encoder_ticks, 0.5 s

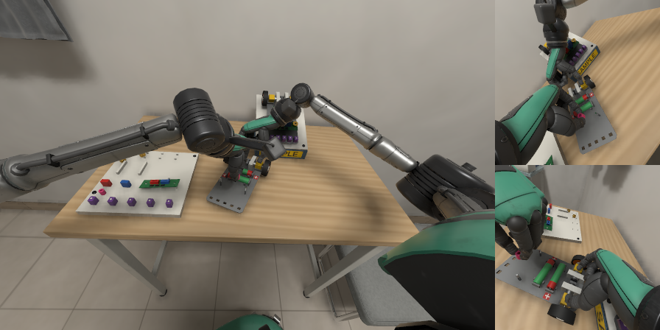R joints 59 60 -42 94 100 -72 -17, 521 -228 902, -24 23 -94, 70 71 0, 37, tips 15 11 124, 15 82 125, 6 43 75, -10 40 66, -21 39 59. L joints 91 12 -79 106 56 -75 49, 429 -153 939, 0 -1 -100, -71 70 -1, 0, tips 15 -35 124, 16 -57 126, 7 -44 66, -10 -42 59, -22 -41 54. Torso joints 202. Base. Head -24 34. Camera 155 -35 1254, 64 -34 -69, -40 -91 7
2714,2727,1573,3116,3189,1224,1860,37,15,11,124,15,82,125,6,43,75,-10,40,66,-21,39,59,3080,2189,1146,3254,2685,1193,2603,0,15,-35,124,16,-57,126,7,-44,66,-10,-42,59,-22,-41,54,202,0,0,2048,1775,2440

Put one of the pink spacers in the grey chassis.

2698,2728,1574,3113,3194,1240,1844,22,9,15,124,15,82,125,6,43,75,-10,41,66,-21,39,59,3060,2148,1119,3235,2647,1204,2625,0,15,-42,122,17,-50,123,6,-44,66,-10,-42,59,-21,-40,55,201,0,0,2048,1776,2440
